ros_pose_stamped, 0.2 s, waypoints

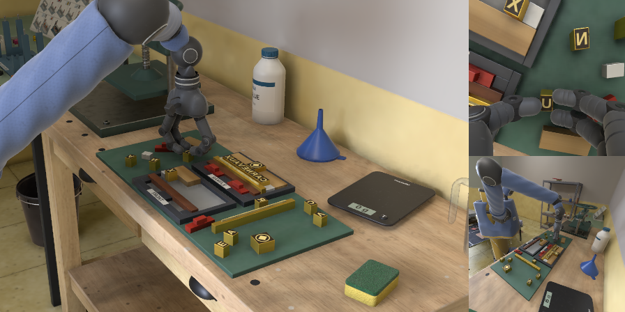R 682 -472 912, -1 0 -100, 14 99 0, 12, tips 0 -19 158, 15 16 160, -15 16 160. Base. Camera -680 -1281 1626, 81 41 -42, 45 -89 1
pose: {position: {x: 0.6819, y: -0.4720, z: 0.9119}, orientation: {x: -0.070, y: -0.998, z: 0.001, w: 0.003}}
gripper: {position: 0.0124}
thumb: {thumb_x: 0.0000, thumb_y: -0.0187, thumb_z: 0.1581}
index: {index_x: 0.0152, index_y: 0.0163, index_z: 0.1599}
middle: {middle_x: -0.0152, middle_y: 0.0161, middle_z: 0.1598}
base: {forward: 0.0000, left: 0.0000, turn_left: 0.000}

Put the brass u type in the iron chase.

pose: {position: {x: 0.6817, y: -0.4723, z: 0.9152}, orientation: {x: -0.070, y: -0.998, z: 0.001, w: 0.003}}
gripper: {position: 0.0084}
thumb: {thumb_x: 0.0000, thumb_y: -0.0165, thumb_z: 0.1574}
index: {index_x: 0.0152, index_y: 0.0133, index_z: 0.1590}
middle: {middle_x: -0.0152, middle_y: 0.0148, middle_z: 0.1589}
